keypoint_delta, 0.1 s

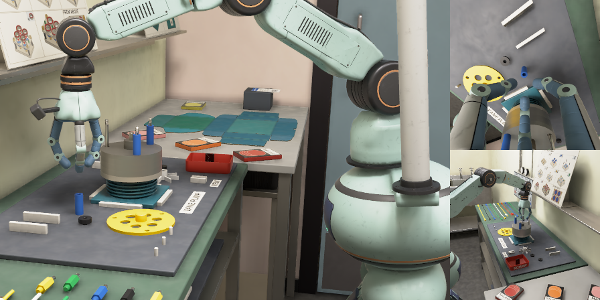R -286 345 1230, 0 100 0, -33 0 94, 31, tips 0 -24 146, 21 12 147, -21 12 146. Base. Camera 465, 1 24 97, 100 -3 0

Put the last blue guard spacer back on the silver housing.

R500532499501500496498500504t500500500i500500500m500500500 B500500500
